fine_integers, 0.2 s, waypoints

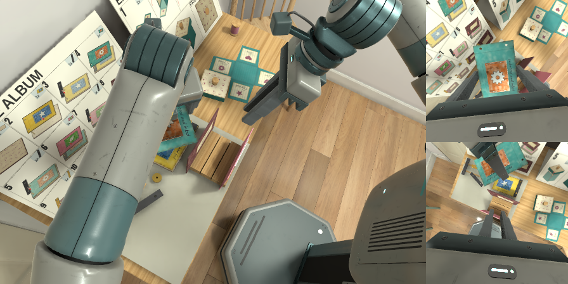R 457 -43 265, 27 23 -94, 32 -94 -14, 20. L 620 41 220, 17 -22 -96, -65 -76 5, 109. Base. Camera 433 277 732, 11 -42 -90, -86 -50 13
45749,-4281,26469,-28813,-4388,-4472,1976,61953,4076,21960,27962,-10155,3573,10935,0,0,0

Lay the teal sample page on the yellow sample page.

44928,-4065,26669,-29494,-4231,-4941,1976,62457,3212,15960,26231,-14649,2904,10655,2,-73,-4
